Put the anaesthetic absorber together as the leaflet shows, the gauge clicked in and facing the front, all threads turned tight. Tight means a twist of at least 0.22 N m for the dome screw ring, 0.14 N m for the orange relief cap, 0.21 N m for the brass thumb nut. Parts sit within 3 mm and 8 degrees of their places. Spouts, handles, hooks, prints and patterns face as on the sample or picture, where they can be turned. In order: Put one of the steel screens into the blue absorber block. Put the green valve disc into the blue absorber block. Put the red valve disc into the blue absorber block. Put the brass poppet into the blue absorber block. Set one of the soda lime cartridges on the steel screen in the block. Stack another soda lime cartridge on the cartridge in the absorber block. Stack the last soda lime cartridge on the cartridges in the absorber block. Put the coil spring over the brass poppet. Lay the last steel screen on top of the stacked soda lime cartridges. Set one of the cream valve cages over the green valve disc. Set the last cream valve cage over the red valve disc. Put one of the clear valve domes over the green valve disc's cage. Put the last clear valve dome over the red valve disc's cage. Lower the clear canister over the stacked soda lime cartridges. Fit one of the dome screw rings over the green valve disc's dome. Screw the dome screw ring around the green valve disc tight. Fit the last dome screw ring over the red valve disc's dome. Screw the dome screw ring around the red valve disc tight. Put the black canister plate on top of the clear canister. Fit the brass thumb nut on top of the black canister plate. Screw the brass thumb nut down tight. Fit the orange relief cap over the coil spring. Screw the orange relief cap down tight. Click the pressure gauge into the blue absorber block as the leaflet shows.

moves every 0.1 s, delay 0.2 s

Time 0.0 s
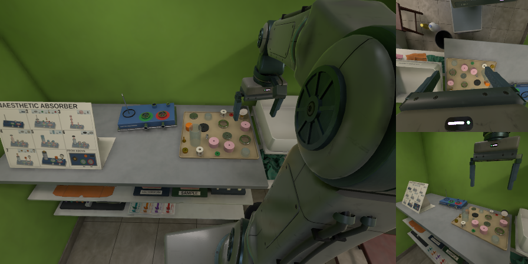C548 R544603350500600500401500483110e533524265

hold
B500500503
B501500509
B502500519
B502500530
R499500500 B503500540
B504500549
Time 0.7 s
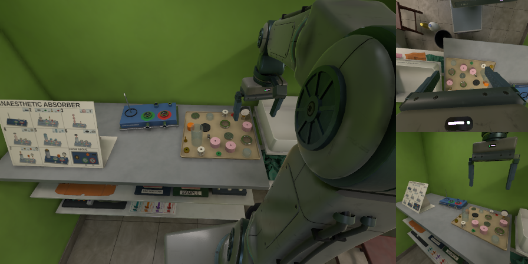C548 R544603350500600500401500483110e533524265

B505500557
B505500564
R499500500 B506500570
B506500575
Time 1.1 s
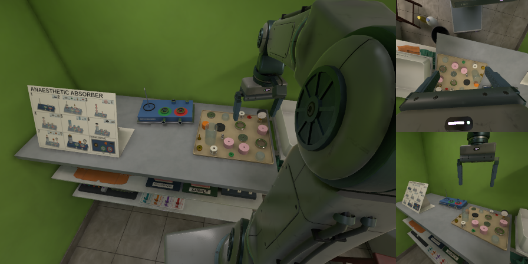C548 R544603350500600500401500483110e533524265

B507501580
B507501584
B507501587
B507501588
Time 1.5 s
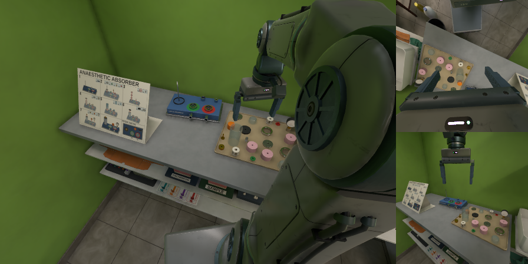C548 R544603350500600500401500483110e533524265

B507501588
B507501587
B507501584
B507501580
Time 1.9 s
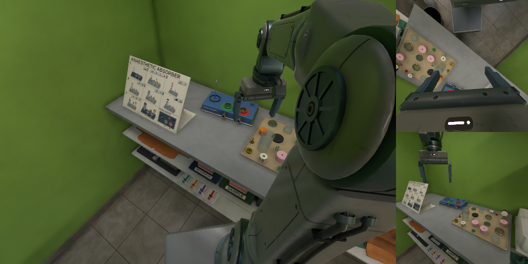C548 R544603350500600500401500483110e533524265

B506501575
B505501570
B505501563
B505501556
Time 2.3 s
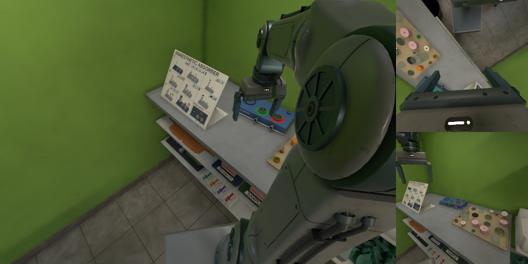C548 R544603350500600500401500483110e533524265

B504500547
R501500500 B503500538
B502500529
B502500520
